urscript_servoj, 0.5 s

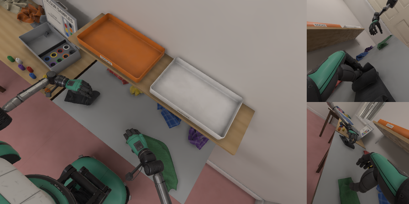R joints 72 68 -81 122 100 -29 -32, 430 -75 123, 12 32 -94, 32 88 34, 60, tips 15 9 124, 21 84 125, 4 85 125, -13 85 122, -28 86 110. L joints 28 53 -26 65 146 -75 -104, 502 302 48, 23 -67 -70, -24 66 -71, 0, tips 15 -40 125, 23 -55 127, 3 -53 127, -13 -47 121, -28 -49 109. Torso joints 224. Base. Camera 322 -179 978, 38 15 -91, 58 -81 11
servoj([1.2530, 1.1911, -1.4080, 2.1380, 1.7430, -0.5027, -0.5650]) # right
rq_move(96) # right
set_thumb([0.015, 0.009, 0.124]) # right
set_index([0.021, 0.084, 0.125]) # right
set_middle([0.004, 0.085, 0.125]) # right
set_ring([-0.013, 0.085, 0.122]) # right
set_little([-0.028, 0.086, 0.110]) # right
servoj([0.4850, 0.9337, -0.4608, 1.1304, 2.5424, -1.3095, -1.8187]) # left
rq_move(255) # left
set_thumb([0.015, -0.040, 0.125]) # left
set_index([0.023, -0.055, 0.127]) # left
set_middle([0.003, -0.053, 0.127]) # left
set_ring([-0.013, -0.047, 0.121]) # left
set_little([-0.028, -0.049, 0.109]) # left
set_torso([0.224])
set_base([0.000, 0.000, 0.0000])

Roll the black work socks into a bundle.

servoj([1.2531, 1.1911, -1.4084, 2.1385, 1.7419, -0.5025, -0.5638]) # right
rq_move(95) # right
set_little([-0.027, 0.086, 0.109]) # right
servoj([0.4742, 0.9425, -0.4480, 1.1305, 2.5493, -1.3154, -1.8285]) # left
set_thumb([0.021, -0.085, 0.098]) # left
set_index([0.018, -0.024, 0.111]) # left
set_middle([0.005, -0.038, 0.119]) # left
set_base([0.000, 0.000, -0.0002])
